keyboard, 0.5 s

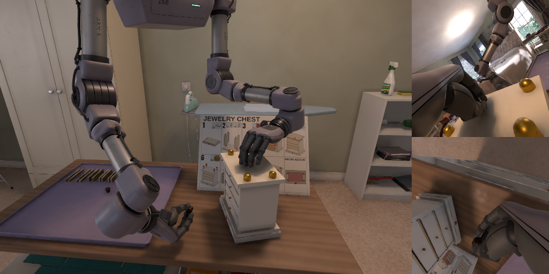R -60 421 536, 51 5 86, 9 99 -11, 11, tips 15 34 125, 22 60 125, 5 59 125, -12 43 56, -28 40 51. L 111 304 607, -45 82 -37, 63 58 52, 0, tips 16 -45 122, 21 -57 125, 5 -56 125, -12 -56 122, -30 -58 110. Base. Camera 1329, -1 35 94, 100 2 0

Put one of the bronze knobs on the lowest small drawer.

R> d13 f4 w13 i12 e14 j11 x11 L> z19 thumb -1 8 0
